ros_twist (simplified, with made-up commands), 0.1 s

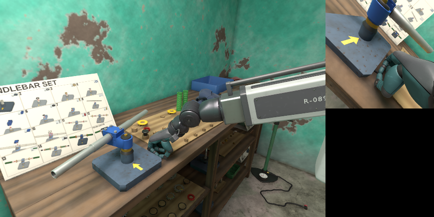R 533 353 -3, -1 0 -100, 90 43 -1, 0, tips 18 39 104, 20 52 102, 6 34 83, -8 30 75, -17 31 67. Base. Camera 16 683 433, 78 -52 -36, -55 -84 2

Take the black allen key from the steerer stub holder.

twist: {linear: {x: 0.003, y: -0.008, z: 0.038}, angular: {x: 0.00, y: 0.00, z: 0.00}}
gripper: {position: 0.000}
thumb: {thumb_x: 0.000, thumb_y: 0.000, thumb_z: 0.000}
index: {index_x: 0.000, index_y: 0.000, index_z: 0.000}
middle: {middle_x: 0.000, middle_y: 0.000, middle_z: -0.011}
ring: {ring_x: 0.001, ring_y: -0.003, ring_z: -0.009}
little: {little_x: 0.000, little_y: 0.000, little_z: 0.000}
cmd_vel: {linear: {x: 0.000, y: 0.000}, angular: {z: 0.00}}
